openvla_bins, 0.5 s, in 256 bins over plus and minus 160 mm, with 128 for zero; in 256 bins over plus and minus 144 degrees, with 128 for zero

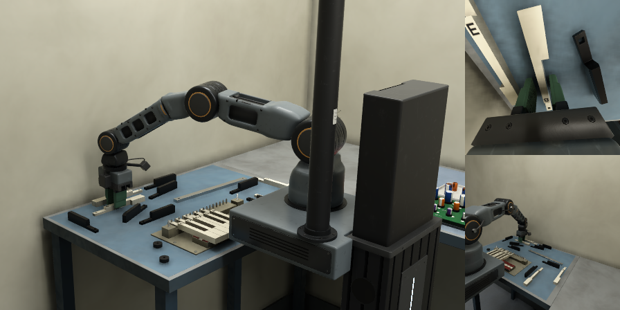R -346 138 1909, -2 95 30, 74 22 -64, 26. Base. Camera 735, 2 -95 -30

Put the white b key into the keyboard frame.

129 131 129 128 128 128 0 128 128 128
